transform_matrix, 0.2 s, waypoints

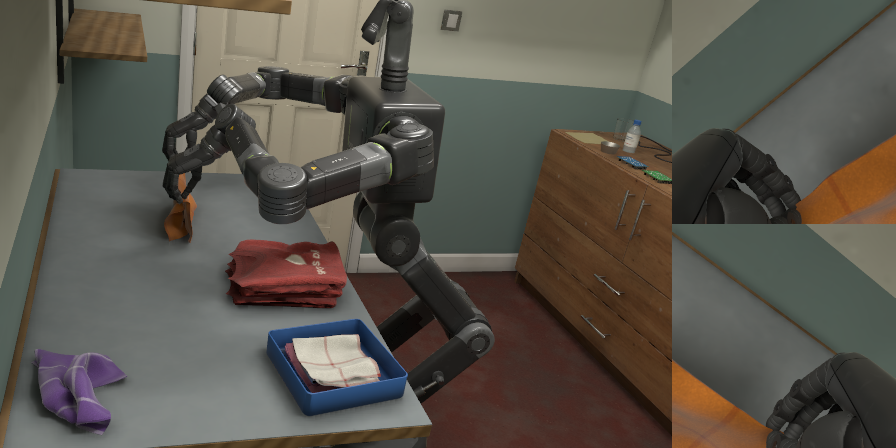R 500 -203 126, 3 6 -100, 100 5 4, 0, tips 17 44 122, 22 57 126, 4 54 124, -12 50 121, -27 52 109. L 499 21 127, 2 -6 -100, -100 5 -3, 0, tips 16 -43 122, 21 -57 125, 4 -57 125, -13 -52 122, -28 -55 109. Base. Camera 586 1617 784, -26 -88 -40, -96 23 13
right matrix: -0.054 0.998 0.033 0.500 0.997 0.052 0.060 -0.203 0.058 0.036 -0.998 0.126; gripper: 0.000; thumb: 0.017 0.044 0.122; index: 0.022 0.057 0.126; middle: 0.004 0.054 0.124; ring: -0.012 0.050 0.121; little: -0.027 0.052 0.109
left matrix: -0.047 -0.999 0.024 0.499 -0.997 0.046 -0.055 0.021 0.054 -0.027 -0.998 0.127; gripper: 0.000; thumb: 0.016 -0.043 0.122; index: 0.021 -0.057 0.125; middle: 0.004 -0.057 0.125; ring: -0.013 -0.052 0.122; little: -0.028 -0.055 0.109
base: 0.000 0.000 0.000

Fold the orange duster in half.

right matrix: -0.053 0.998 0.046 0.516 0.997 0.050 0.061 -0.203 0.058 0.049 -0.997 0.117; thumb: 0.017 0.057 0.117; index: 0.020 0.046 0.121; middle: 0.004 0.050 0.122
left matrix: -0.052 -0.997 0.049 0.516 -0.997 0.049 -0.055 0.021 0.052 -0.051 -0.997 0.118; thumb: 0.017 -0.054 0.117; index: 0.020 -0.048 0.122; middle: 0.005 -0.053 0.123; ring: -0.013 -0.053 0.122
